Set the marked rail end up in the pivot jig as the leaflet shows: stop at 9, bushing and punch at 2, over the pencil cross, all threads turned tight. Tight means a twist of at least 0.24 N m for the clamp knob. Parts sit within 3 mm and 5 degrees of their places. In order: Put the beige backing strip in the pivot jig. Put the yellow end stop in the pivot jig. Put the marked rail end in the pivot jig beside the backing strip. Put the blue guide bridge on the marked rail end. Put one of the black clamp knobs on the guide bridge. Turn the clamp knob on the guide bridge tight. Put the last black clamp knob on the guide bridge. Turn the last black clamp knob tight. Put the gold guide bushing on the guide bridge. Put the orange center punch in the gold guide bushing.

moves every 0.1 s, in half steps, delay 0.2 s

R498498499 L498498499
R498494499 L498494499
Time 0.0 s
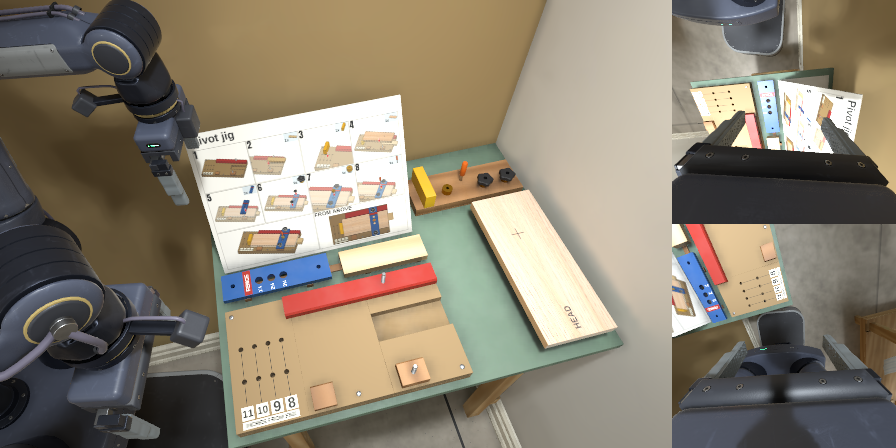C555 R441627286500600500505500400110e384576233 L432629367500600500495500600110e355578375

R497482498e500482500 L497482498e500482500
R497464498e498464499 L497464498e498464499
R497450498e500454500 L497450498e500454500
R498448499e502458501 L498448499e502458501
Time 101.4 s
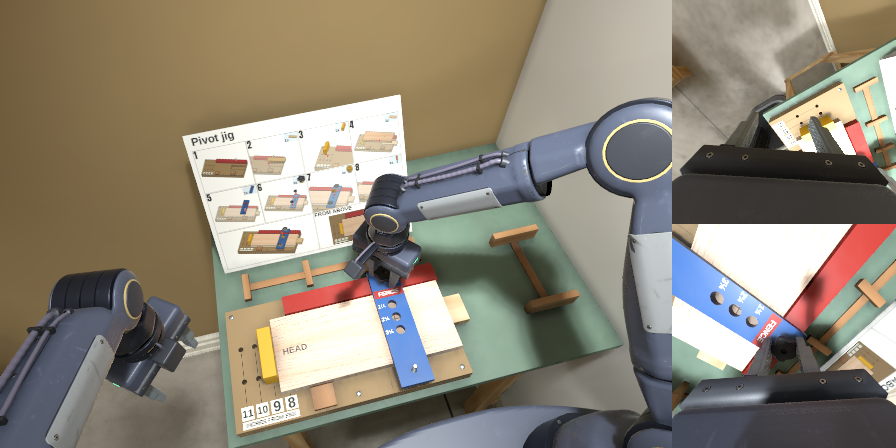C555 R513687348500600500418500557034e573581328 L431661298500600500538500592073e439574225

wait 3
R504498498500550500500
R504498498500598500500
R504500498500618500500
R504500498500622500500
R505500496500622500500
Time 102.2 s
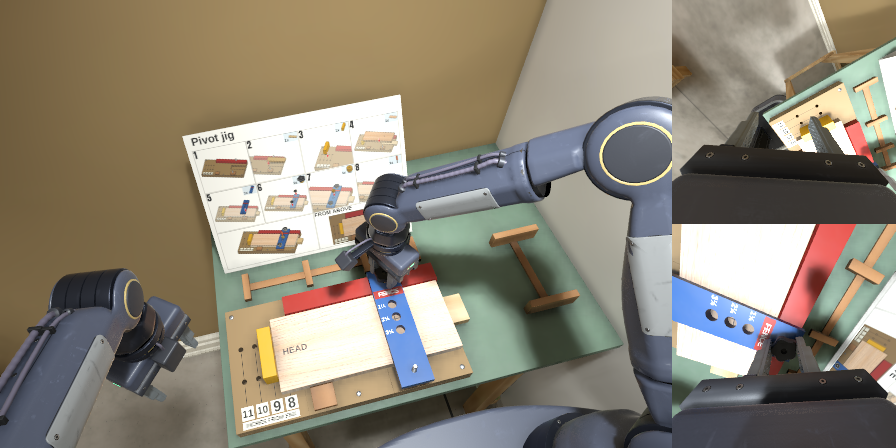C555 R513687348500600500441500581034e571580326 L431661298500600500538500592073e439574225

R505500496501620498500
R505500496501620498500
R505500496500620500500
R505500496500620500500
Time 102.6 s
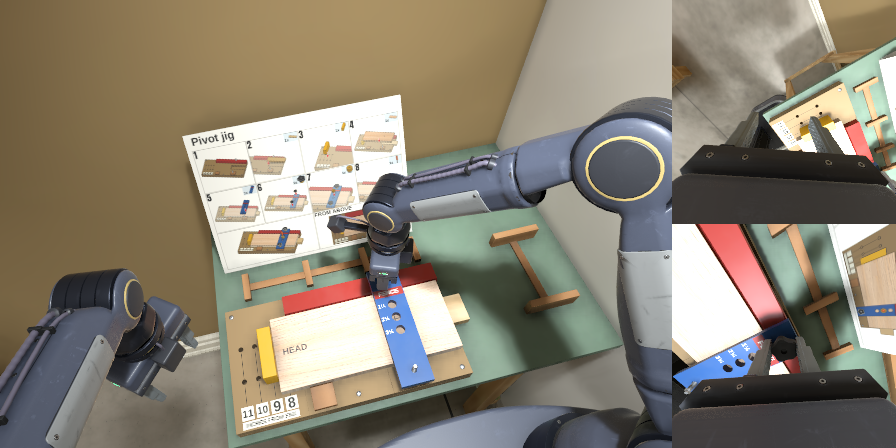C555 R513687348500600500515500599034e565576320 L431661298500600500538500592073e439574225

R505500496501620498500
R505500496501622498500
R504500498500622500500
R504500498500622500500
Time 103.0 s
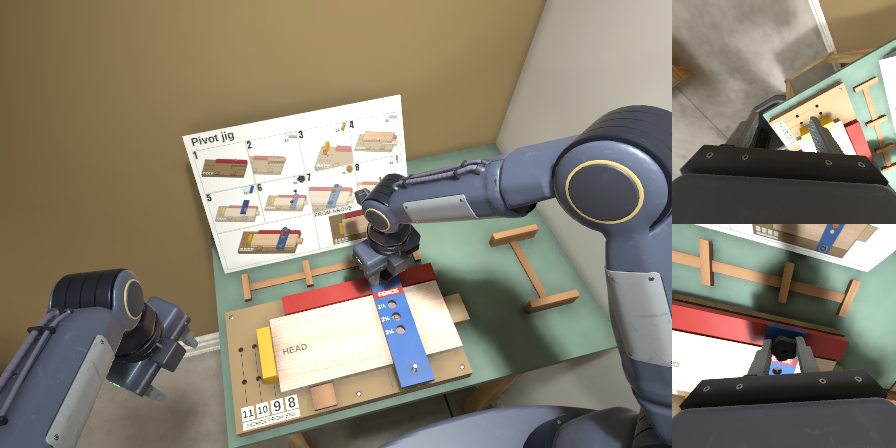C555 R513687348500600500591500542034e558574314 L431661298500600500538500592073e439574225

R504500498500614500500
R504500498501570498500
R504498498501526498500
hold
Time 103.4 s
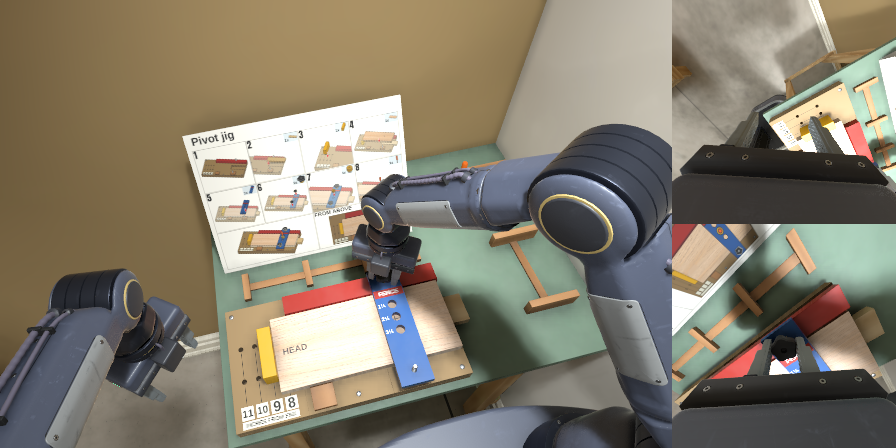C555 R513687348500600500591500458033e551573307 L431661298500600500538500592073e439574225

hold
R504498498500522500500
R504498498500544500500
R504498498500552500500
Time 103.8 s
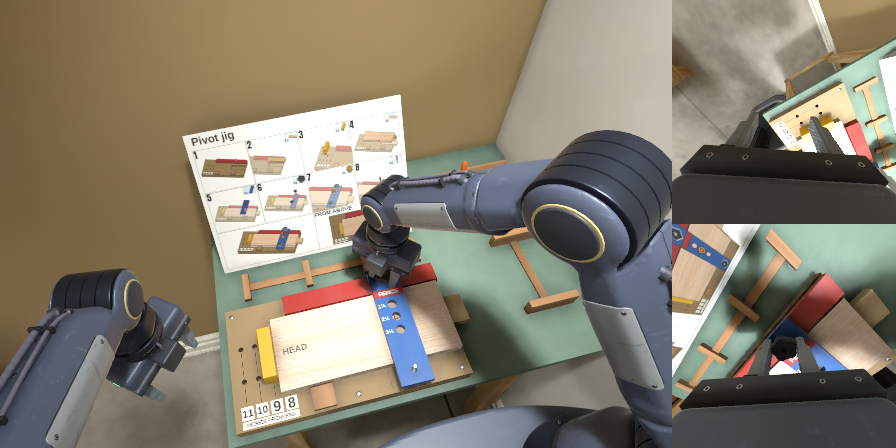C555 R513687348500600500586500448033e550574306 L431661298500600500538500592073e439574225

R504498498500554500500
R504498498501554498500
R504498498501556498500
R505498496500554500500
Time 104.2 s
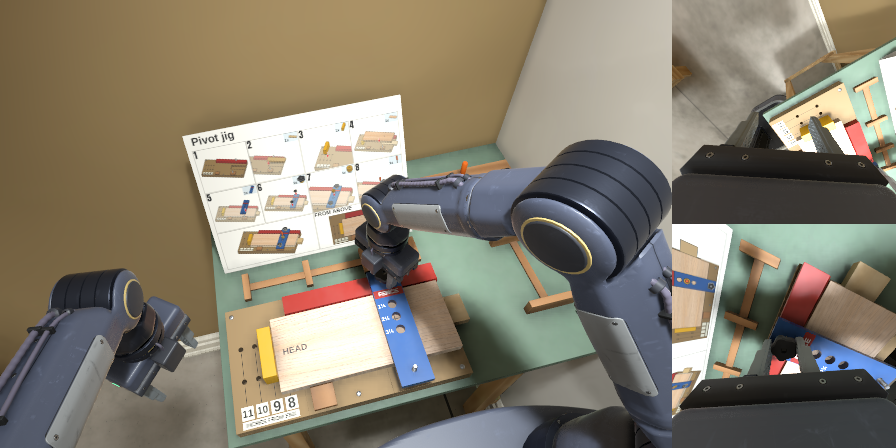C555 R512687348500600500563500423033e547574303 L431661298500600500538500592073e439574225

R505498496500554500500
R505498496500554500500
R505498496500554500500
R505498496500554500500
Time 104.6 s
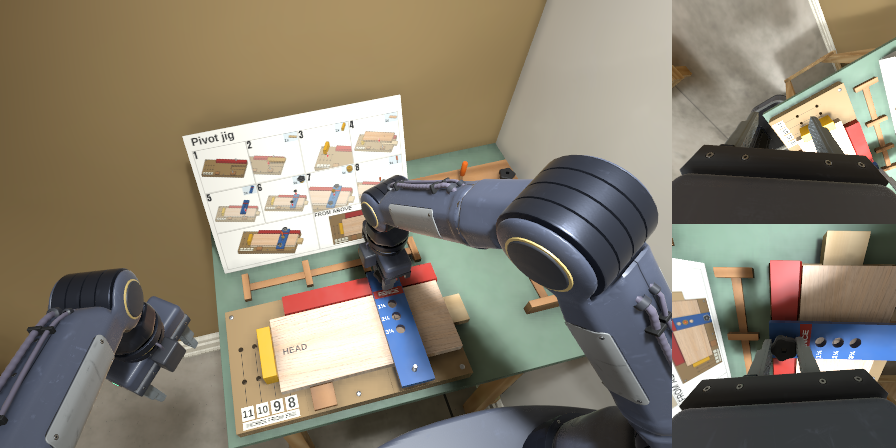C555 R512687348500600500528500404033e543575300 L431661298500600500538500592073e439574225

R505498496501554498500
R505498496501554498500
R505498496500552500500
R505498496500540500500
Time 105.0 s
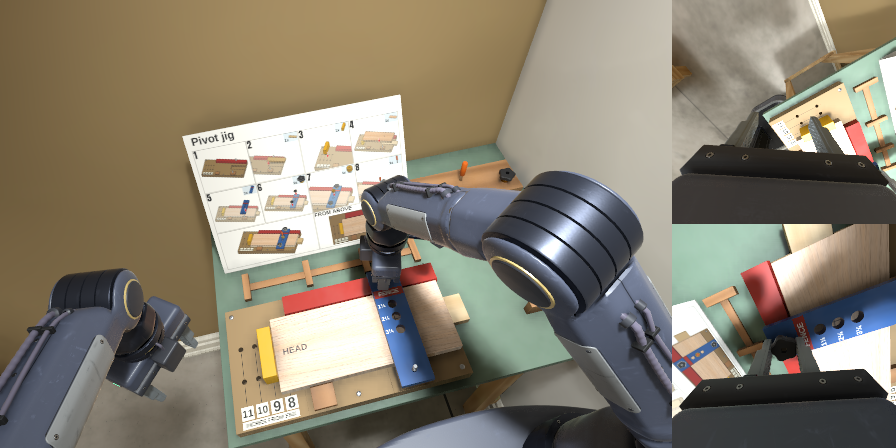C555 R512687348500600500495500400033e540576296 L431661298500600500538500592073e439574225

R505498496500528500500
R505498496500522500500
R503498499500494500500
hold
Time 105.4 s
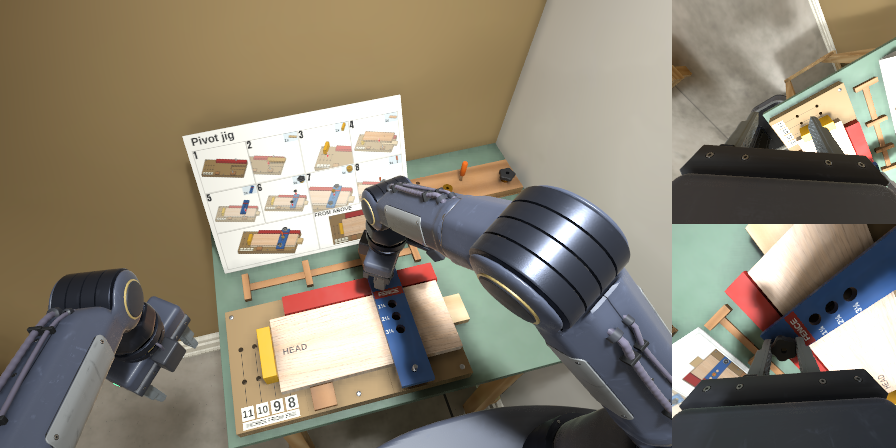C555 R513687348500600500463500407033e537577294 L431661298500600500538500592073e439574225

hold
R503498499500498500500
hold
R503498499500498500515
hold
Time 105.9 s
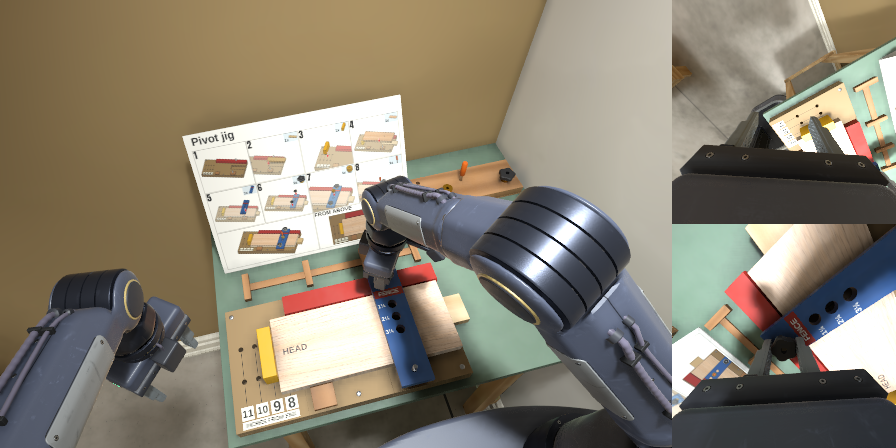C555 R513687348500600500464500407033e537577294 L431661298500600500538500592073e439574225

hold
hold
R503490499
R506466501
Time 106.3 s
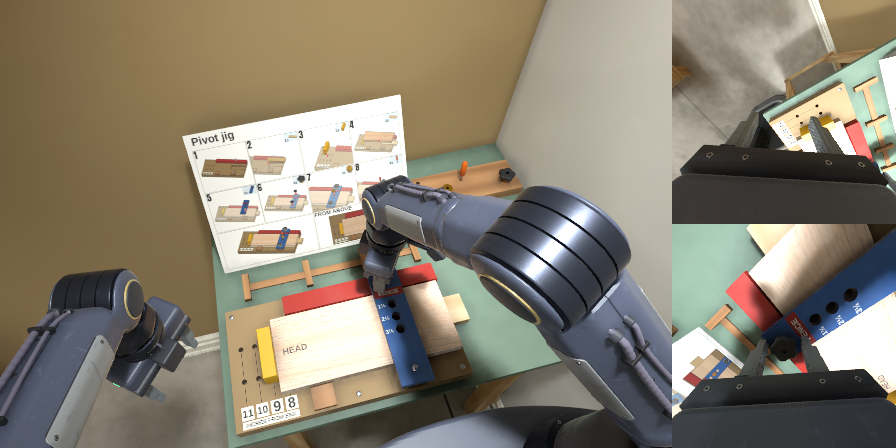C555 R513687349500600500465500406048e538577294 L431661298500600500538500592073e439574225

R517446510500498500504
R538450530501492498500
R557470549499488497500
R571488564499484497500
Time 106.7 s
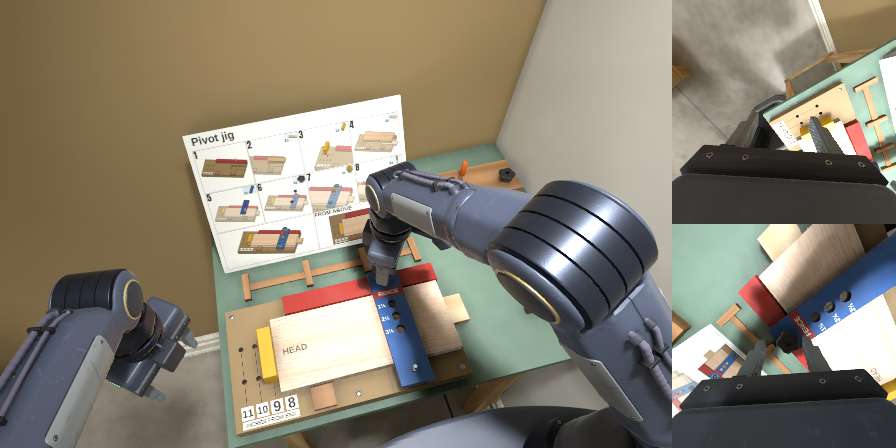C555 R515679350500600500467500406052e540574293 L431661298500600500538500592073e439574225

R578496571499482497500
R581498570500482496500
R583498571500482496500
R581498570500482496500
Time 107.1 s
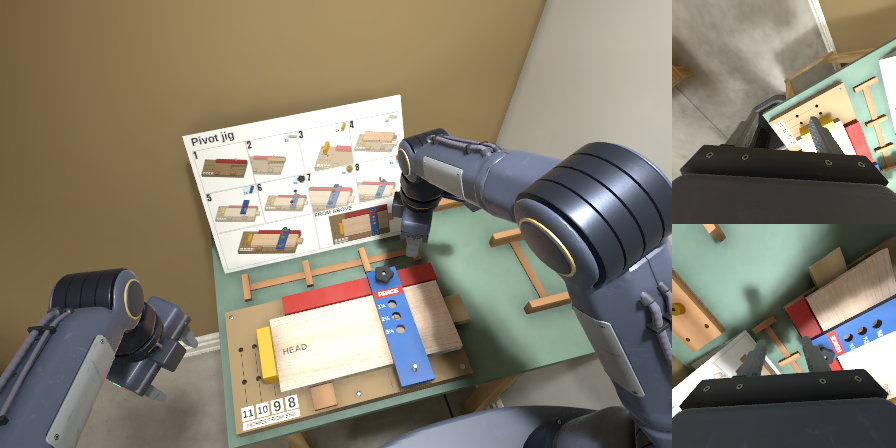C555 R530677364503600500478500402052e547573302 L431661298500600500538500592073e439574225

R582500573500482496500
R583500571499482497500
R581500570501482498500
R580498569502482497500
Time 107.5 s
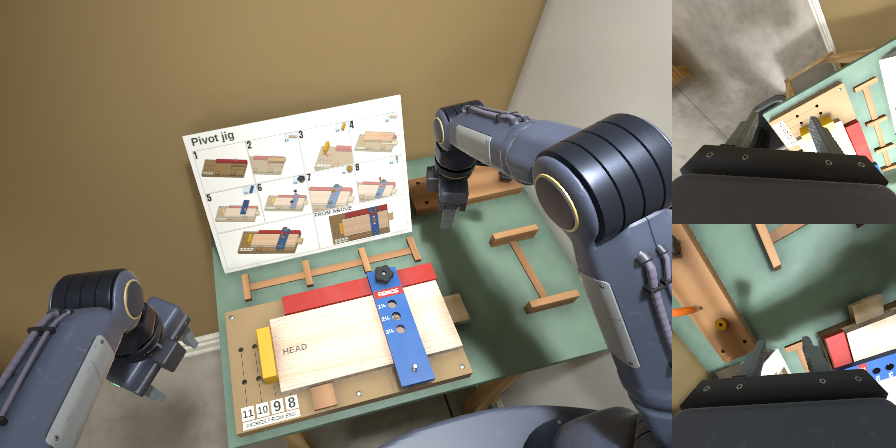C555 R547677380506600500492500400052e555576313 L431661298500600500538500592073e439574225

R580498569500482496500
R580498572500482496500
R582500573500482496500
R582500573500482496500
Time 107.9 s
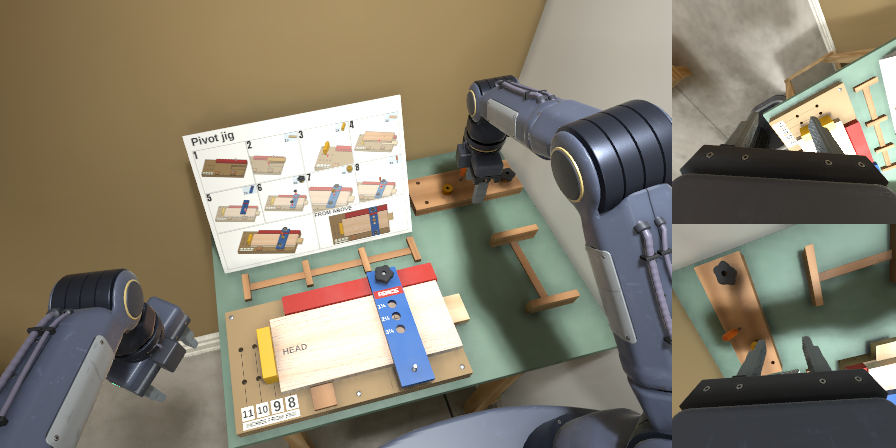C555 R564677395508600501505500400052e563581324 L431661298500600500538500592073e439574225

R580502569501482498500
R578508568501482498500
R566518557502484497500
R542536535
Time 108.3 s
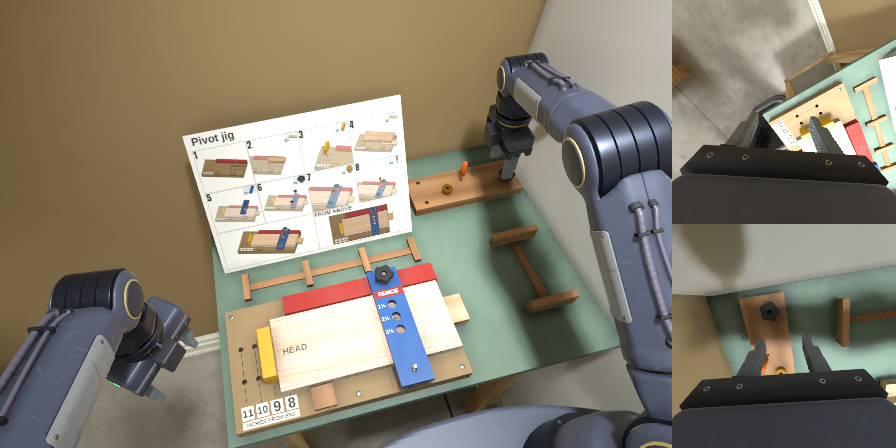C555 R581677411510599502519500402052e573590335 L431661298500600500538500592073e439574225

R518544513
R505528503
R500506500
R501498498500500500500
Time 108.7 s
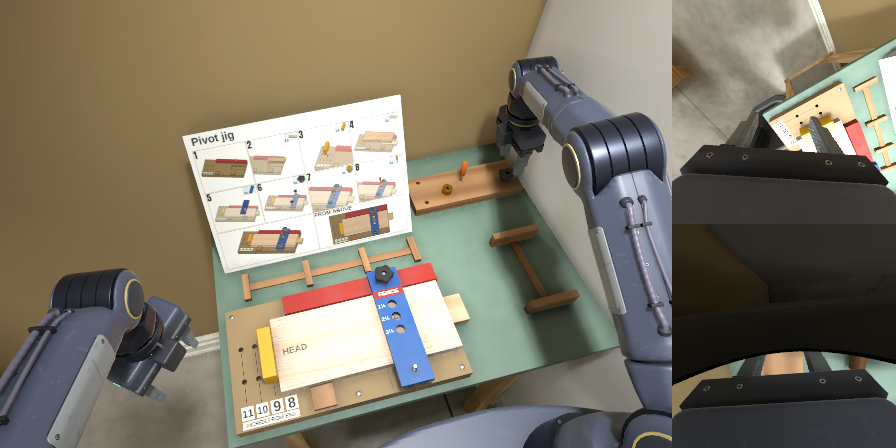C555 R588684418512599503524500403052e578600342 L431661298500600500538500592073e439574225

hold
hold
R501502498
R500506496
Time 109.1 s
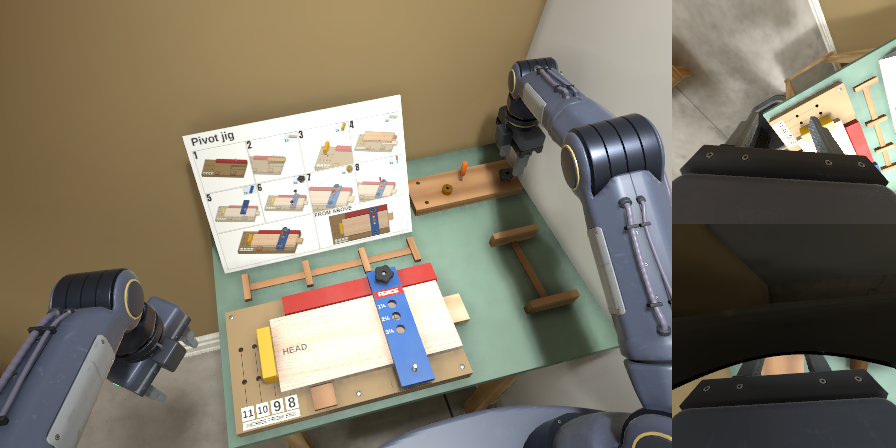C555 R588685418512599503524500403052e578601342 L431661298500600500538500592073e439574225

R502508497
R502508497
R502510497
R502510497
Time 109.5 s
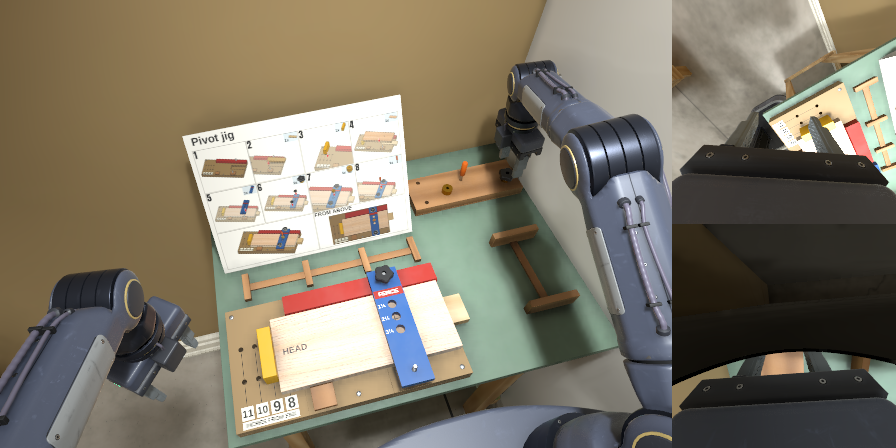C555 R588686418512599503524500403052e578601342 L431661298500600500538500592073e439574225

R502510497
R503510495
R503510495
R502510497
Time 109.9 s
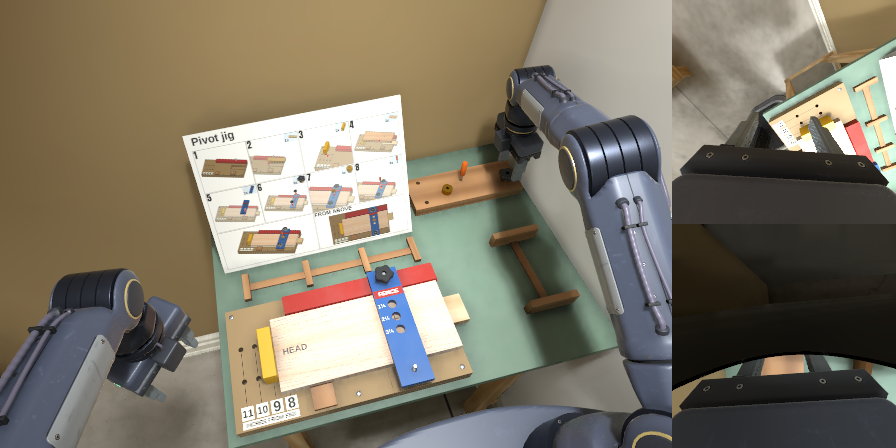C555 R589688418512599503524500403052e578602343 L431661298500600500538500592073e439574225

R501510498
R501510498
R501510498
R501510498
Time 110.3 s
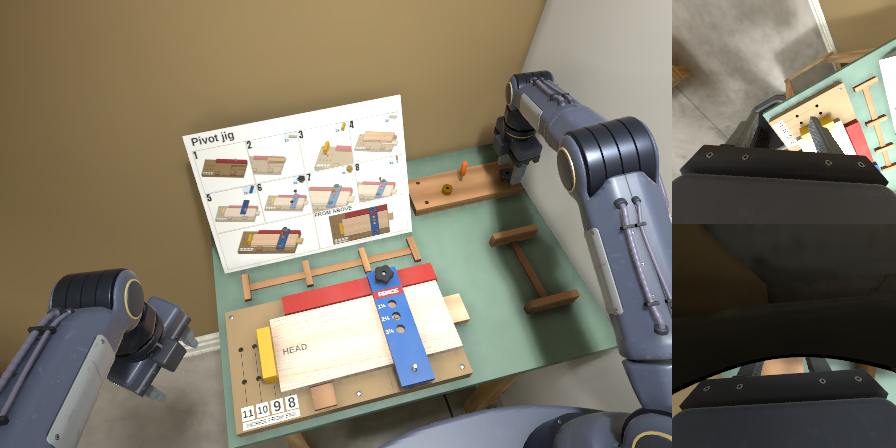C555 R589691417512599503524500403052e578602343 L431661298500600500538500592073e439574225

R501510498
R501510498
R502510497
R502510497
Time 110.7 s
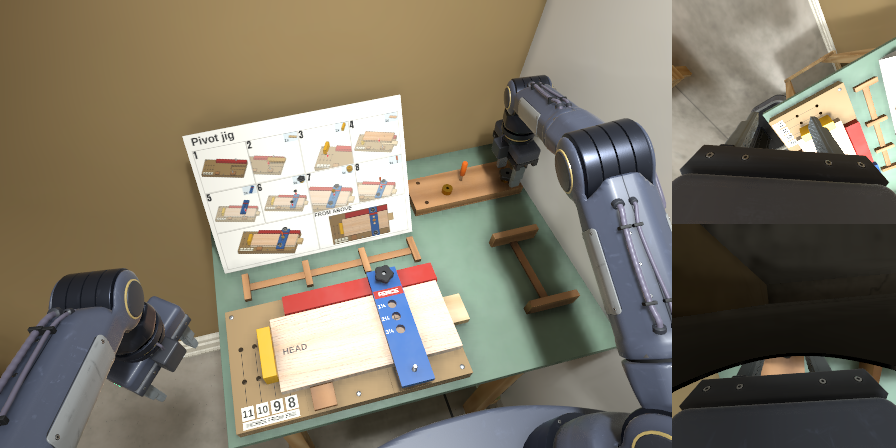C555 R589694417512599503524500403052e578604344 L431661298500600500538500592073e439574225

R503506499
hold
hold
hold
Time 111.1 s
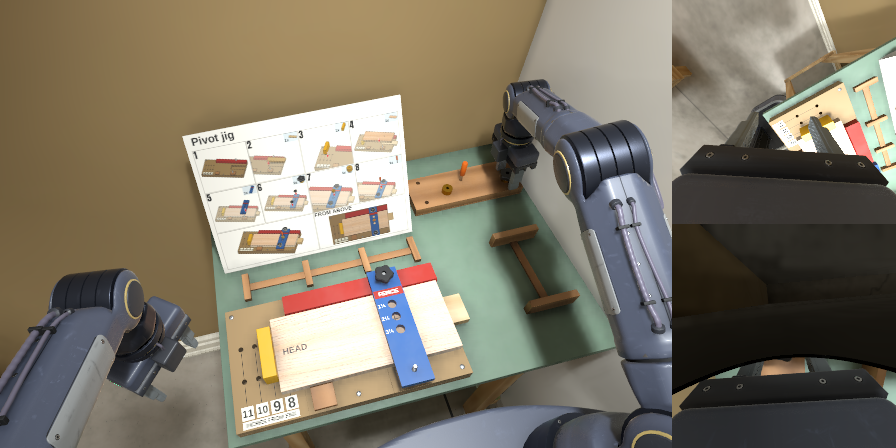C555 R589696417512599503524500403052e578605344 L431661298500600500538500592073e439574225

R501498498500502500460
R501498498500502500460
R501500498502500501460
hold
R501498498500500500461
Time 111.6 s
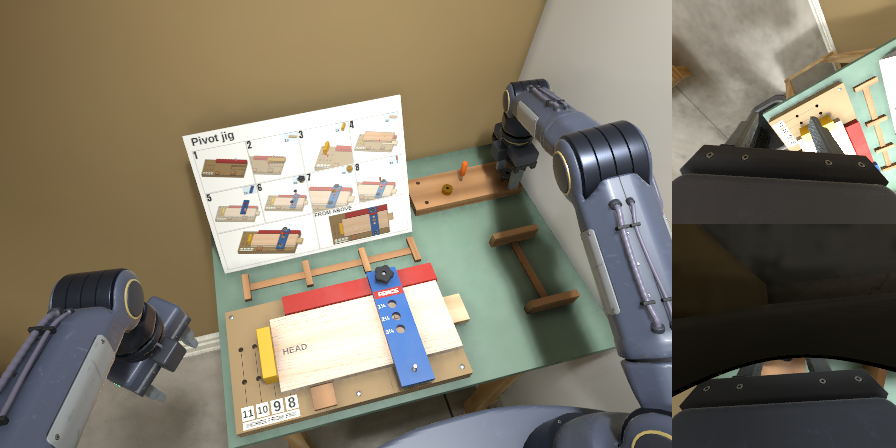C555 R589695417512599503523500403052e578605344 L431661298500600500538500592073e439574225

hold
R502484497
R500458496
R488434488
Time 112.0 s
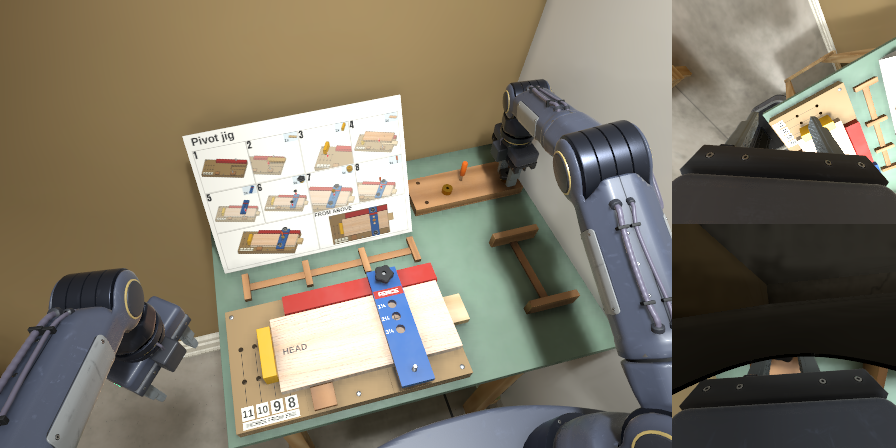C555 R589696417512599503523500403033e578605344 L431661298500600500538500592073e439574225

R469428470
R453438450
R441452436
R443468435500490500500
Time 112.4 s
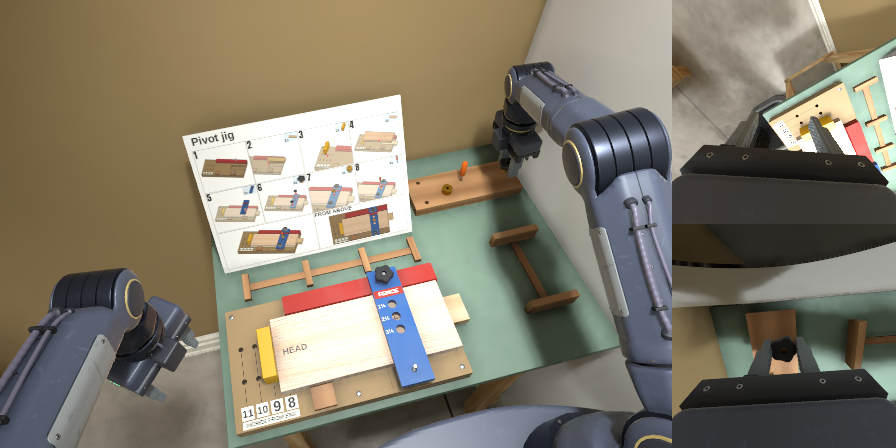C555 R584682413511599503524501403033e576596340 L431661298500600500538500592073e439574225

R459482447500468500500
R470490456497444501500e496462467
R476494455497426501500
R474498447500412500500
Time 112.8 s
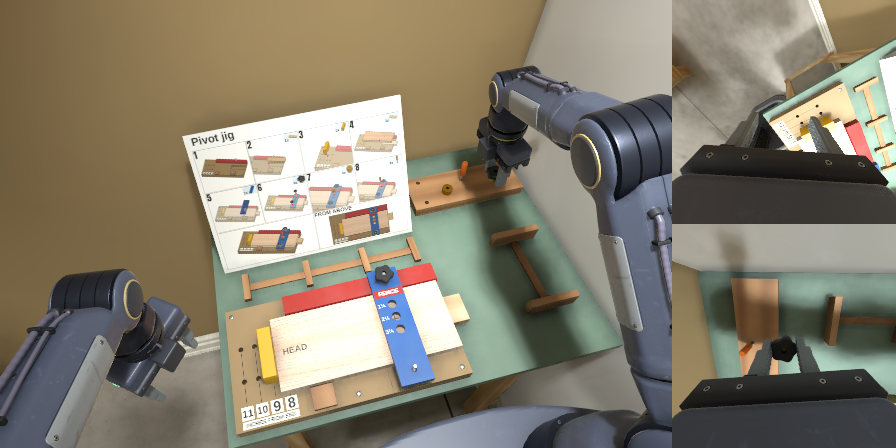C555 R574677401511599505538501408033e571583329 L431661298500600500538500592073e439574225

R468498436500400500500
R465498430500392500500
R465498427500390500500
R464498424499390502500
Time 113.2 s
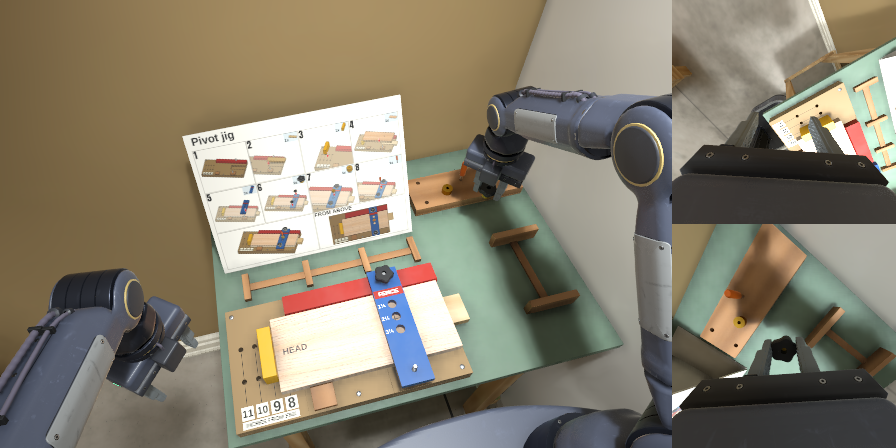C555 R567676389506599511588500452033e575574321 L431661298500600500538500592073e439574225

R464498424499390502500
R464498424500390500500
R464498424500390500500
R466498425498392499500
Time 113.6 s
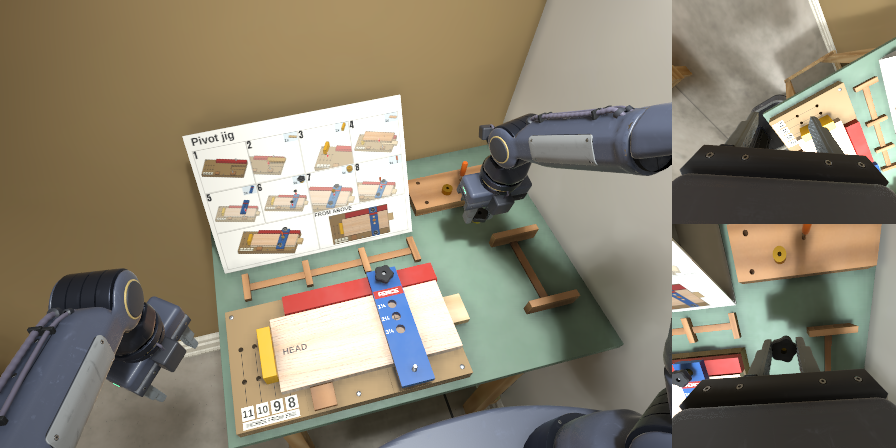C555 R559676373496599512595500532033e586566314 L431661298500600500538500592073e439574225

R466500425500390500500
R467500424499390502500
R468498422499390502500
R468498422500390500500
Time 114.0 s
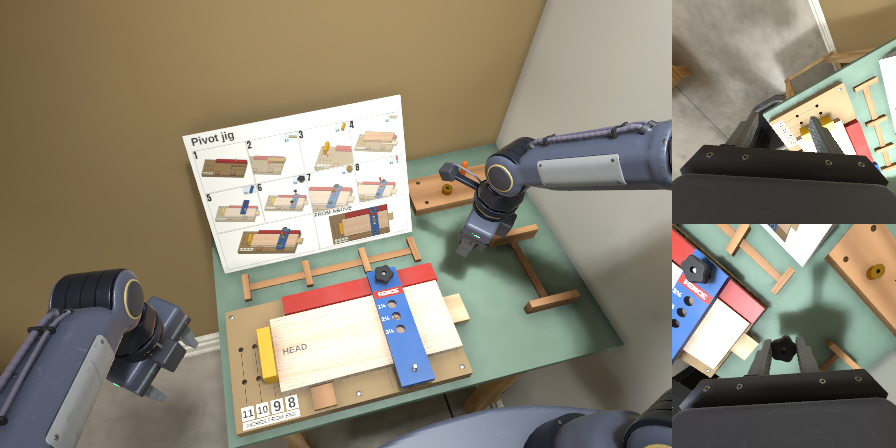C555 R551676358489599505542500591033e594564312 L431661298500600500538500592073e439574225

R468500422500388500500
R468500422500390500500
R469498420498390499500
R470498423500388500500
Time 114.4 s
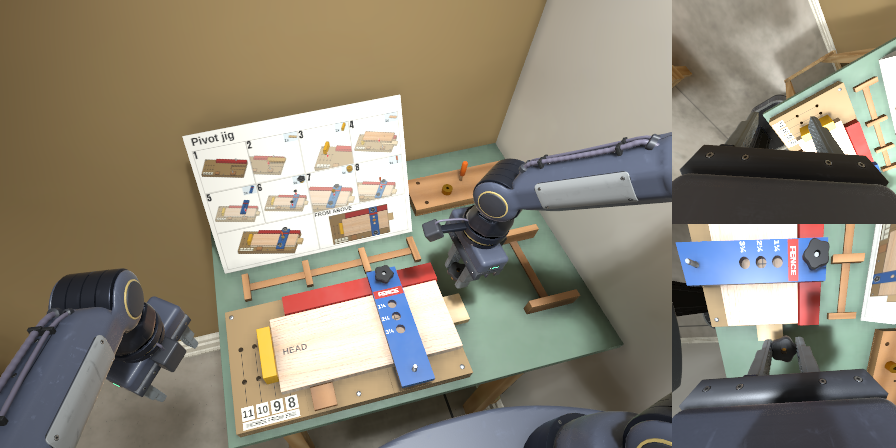C555 R544676341489599496462500593033e598565312 L431661298500600500538500592073e439574225

R470500423499388502500
R471500424499392502500
R471498424500390500500
R472498427500392500500
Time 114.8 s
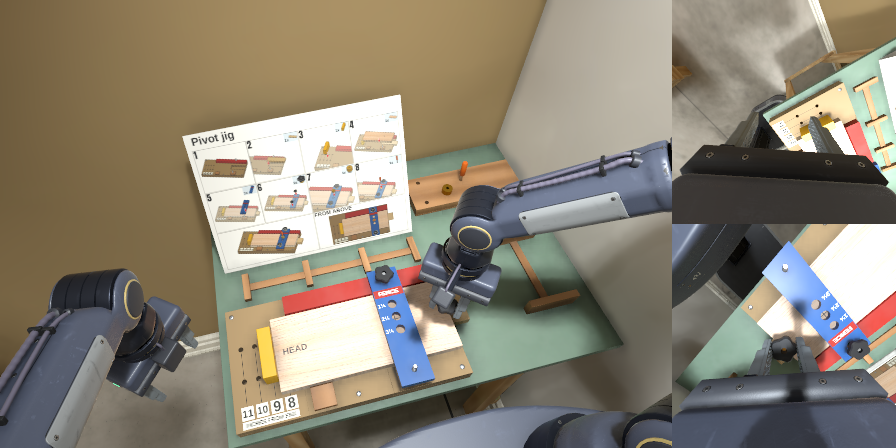C555 R537676325496599489406500535033e597566315 L431661298500600500538500592073e439574225

R472500427500390500500
R472500434500396500500
R478500444499404502500e458514512
R486502461499418502500
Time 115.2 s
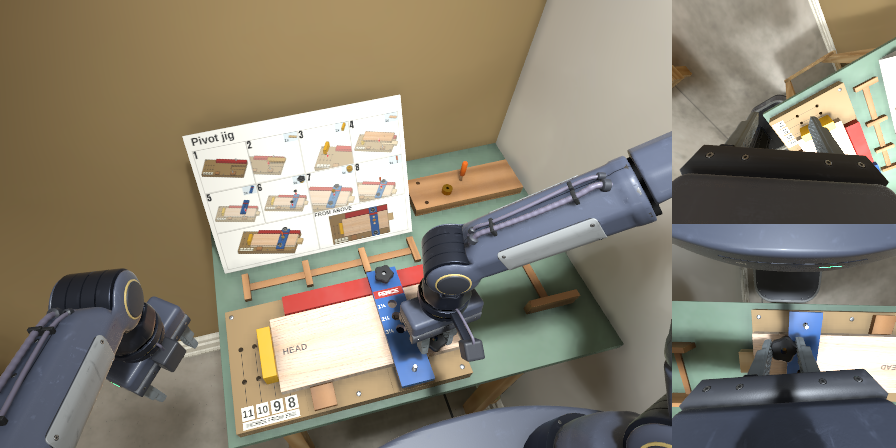C555 R530676310506599490410501456033e590569319 L431661298500600500538500592073e439574225

R495508478500432500500
R500510493500450500500
R501508498500464500500
R503504499500478500500
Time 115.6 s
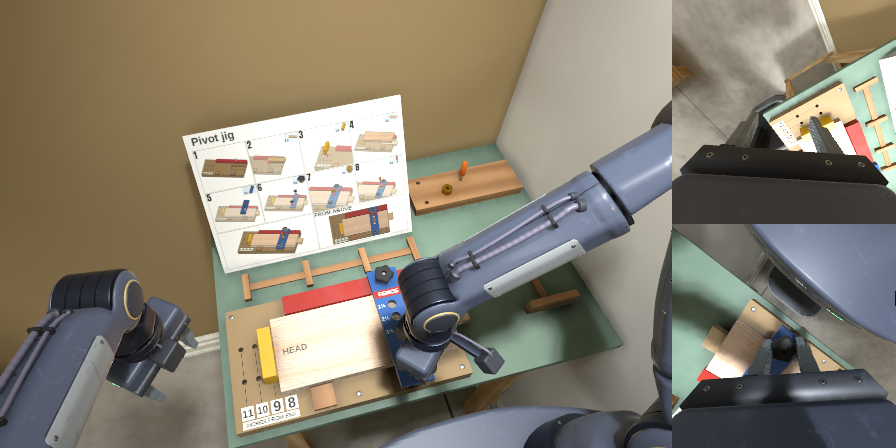C555 R527677303511599494448500414033e583572322 L431661298500600500538500592073e439574225

hold
hold
R503498499500500500500
R499500502
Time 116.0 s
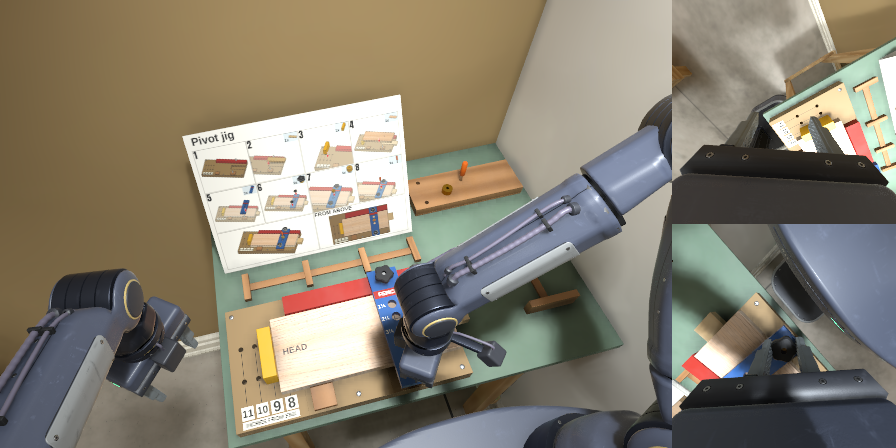C555 R527678303511599495461500408033e581574323 L431661298500600500538500592073e439574225

R493500503
R492502502
R492502502
R491502504
R492500505
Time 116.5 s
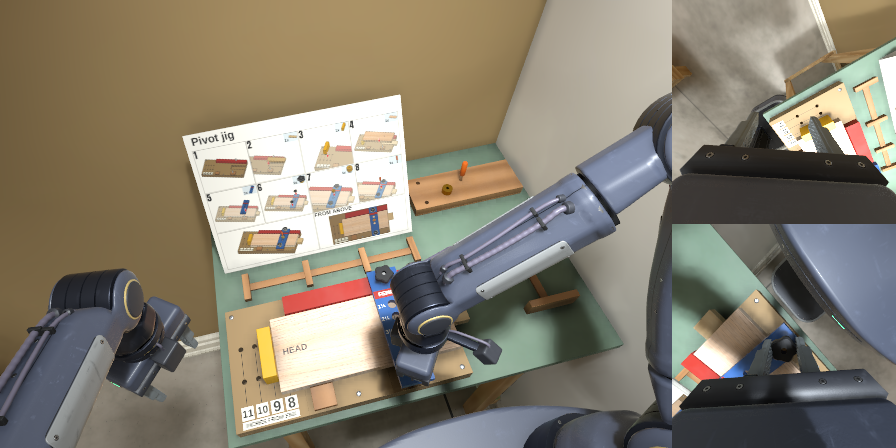C555 R526679303512599495461500408033e580575324 L431661298500600500538500592073e439574225

R496502502
hold
R501506498
R502510497
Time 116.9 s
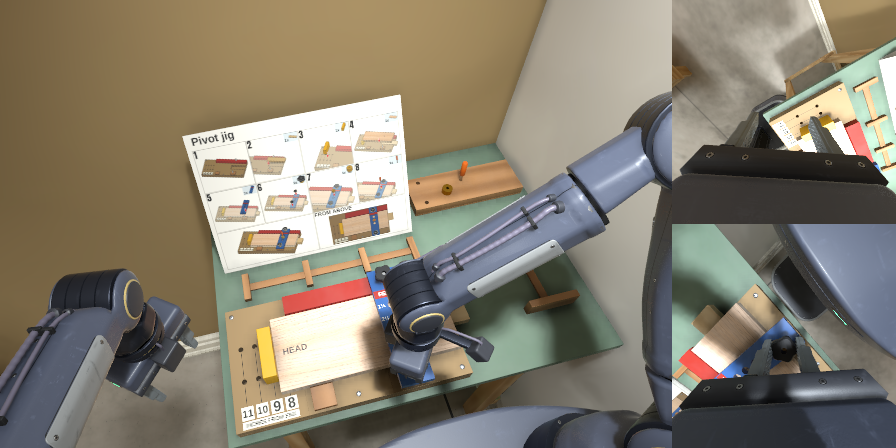C555 R524679304512599495461500408033e579575324 L431661298500600500538500592073e439574225

R504510498
R503510499
R503510499
R501510498
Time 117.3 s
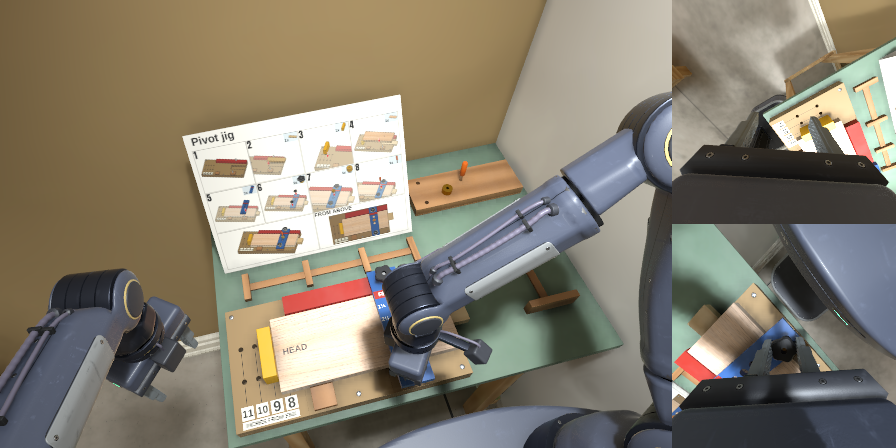C555 R524681304511599495461500408033e577576325 L431661298500600500538500592073e439574225

R501510498
R503510499
R503510499
R503508499
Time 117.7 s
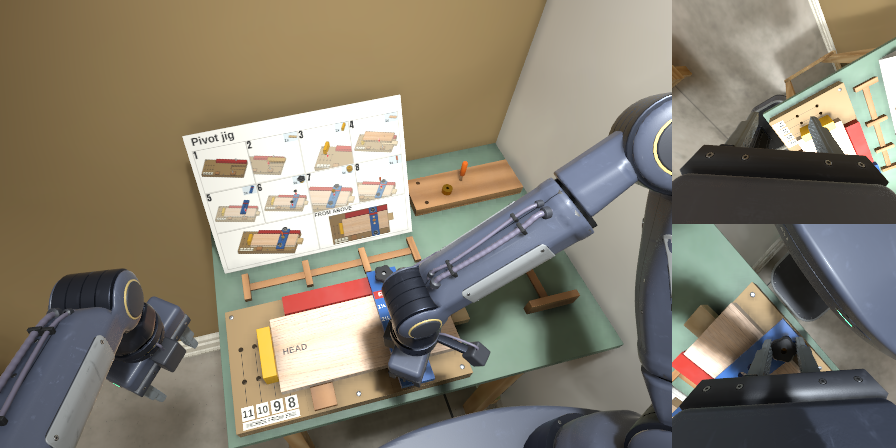C555 R524684304512599495461500408033e576577326 L431661298500600500538500592073e439574225

hold
hold
R501500498500500500513
hold
hold
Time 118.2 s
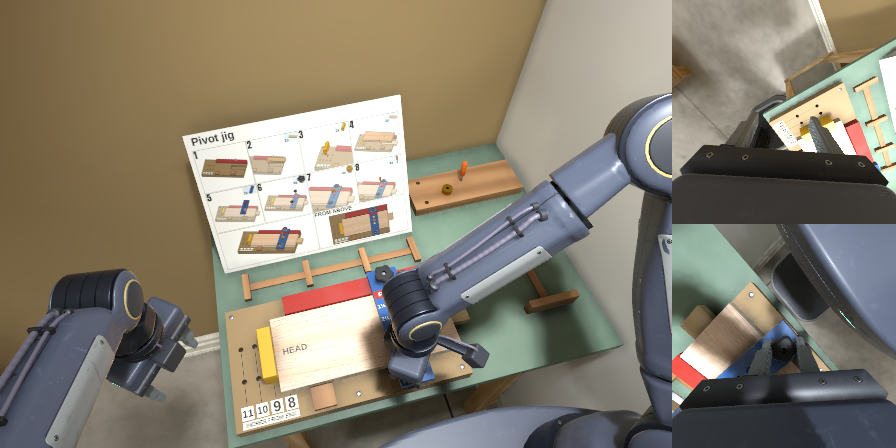C555 R524685304512599495461500408033e575578326 L431661298500600500538500592073e439574225

hold
hold
hold
R504498498502500504500
R503498499504500509500
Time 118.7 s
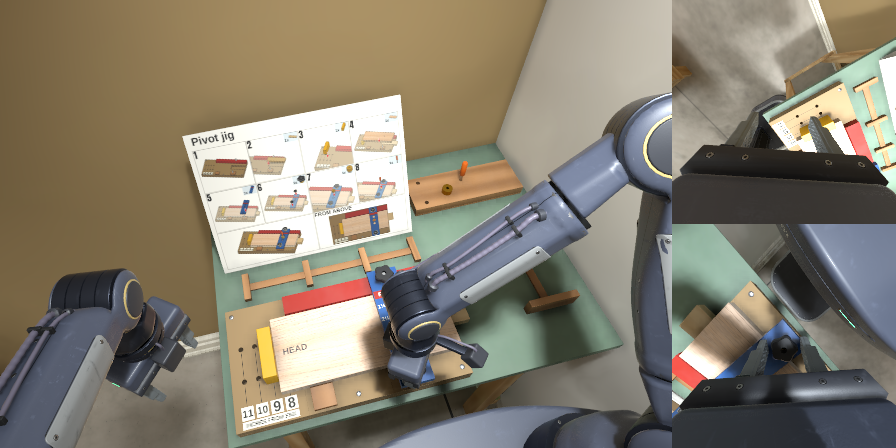C555 R524685304512599495461500408046e575578326 L431661298500600500538500592073e439574225

R501498498505500515500
R501498498507500516500
R501498498506500513500
hold
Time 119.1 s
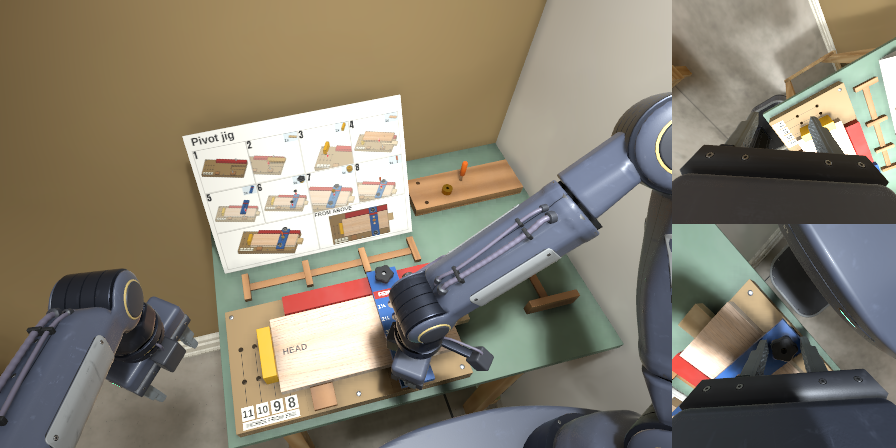C555 R524685304506600497461500408046e577577325 L431661298500600500538500592073e439574225

hold
R503498499500500500460
R504498498500500500460
R504498498500500500460
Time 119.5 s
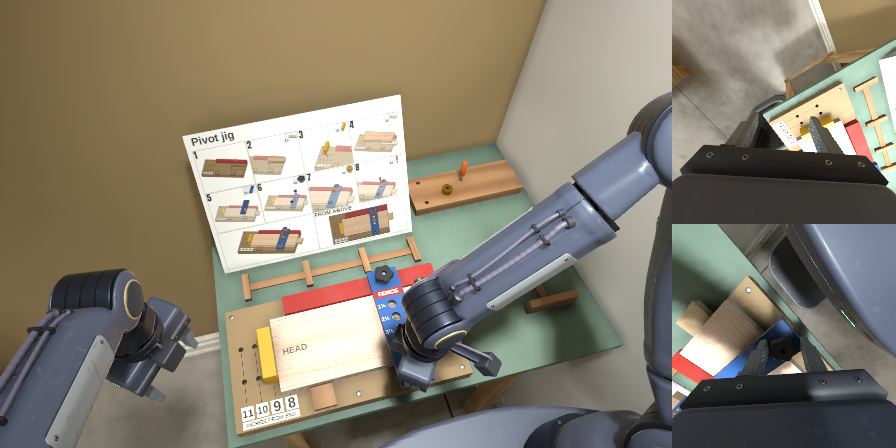C555 R523685304500600500461500408046e579575324 L431661298500600500538500592073e439574225

hold
R501500498500500500461
hold
hold
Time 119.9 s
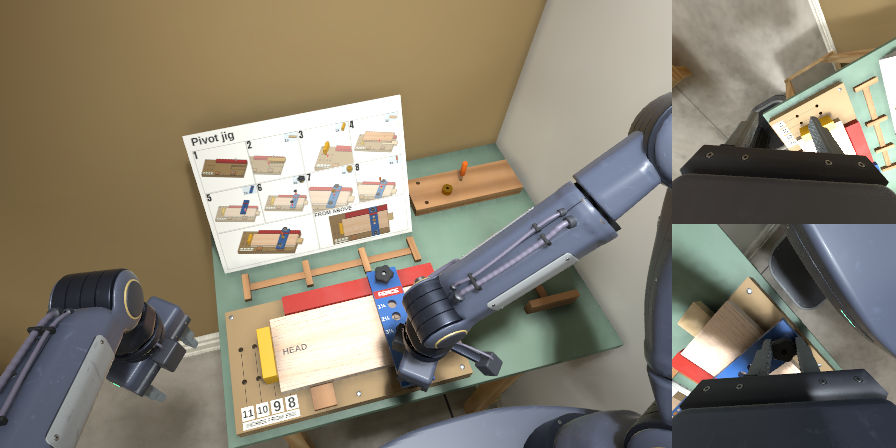C555 R524685304500600500461500408033e579575324 L431661298500600500538500592073e439574225

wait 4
R501500498499550502500
R501500498499600502500
R501500498500620500500
R501500498500620500500
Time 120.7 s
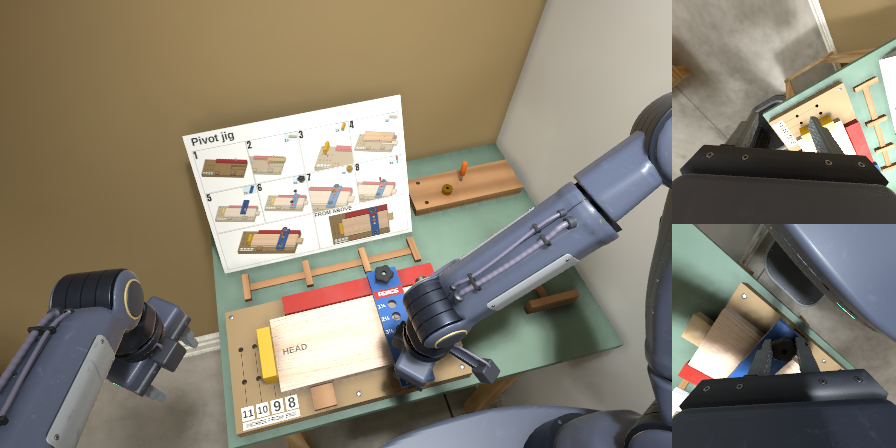C555 R524685304500600500440500420033e579574323 L431661298500600500538500592073e439574225

R503500499500620500500
R503500499500622500500
R504500500500624500500
R504500500500624500500
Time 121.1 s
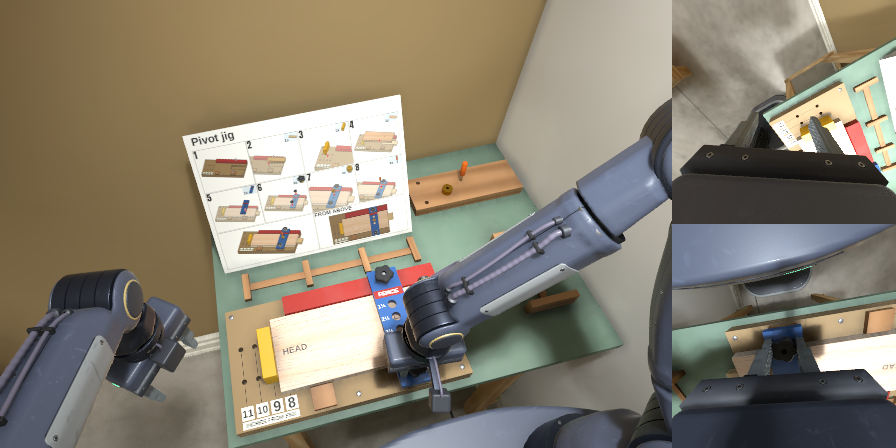C555 R523685304500600500400500496033e575569315 L431661298500600500538500592073e439574225

R507500500500622500500
R507500500500622500500
R508500498500620500500
R508500498501622498500
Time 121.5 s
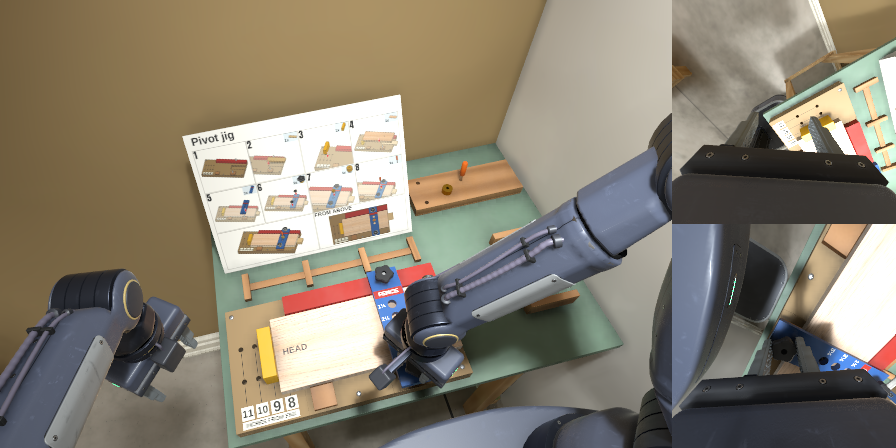C555 R523685304500600500435500576033e571564307 L431661298500600500538500592073e439574225

R509500496501620498500
R509500496498622499500e476488450
R510500495498620499500e476490450
R510500495499620497500
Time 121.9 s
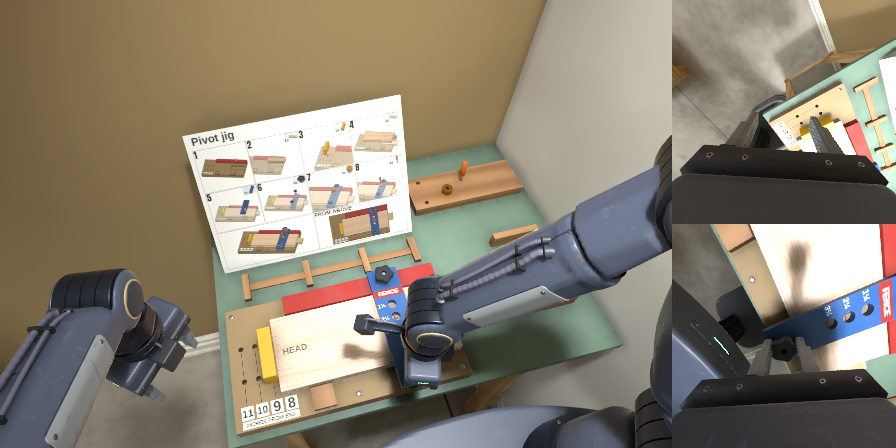C555 R523685305499600500509500600033e567561298 L431661298500600500538500592073e439574225

R509500494498618499500
R510500492498620499500
R508500491498620499500
R508500491498620499500
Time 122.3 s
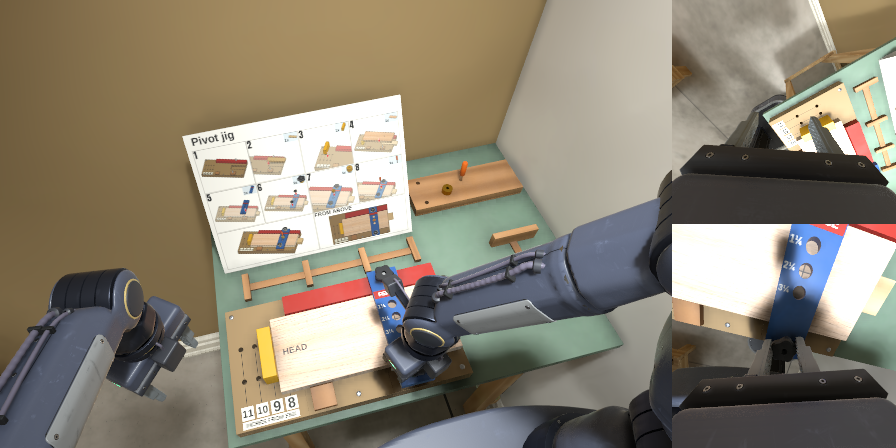C555 R523685305499600501583500555033e562560288 L431661298500600500538500592073e439574225

R506500490497622501500
R505500491497620501500
R503500490497620501500
R503500490497620501500
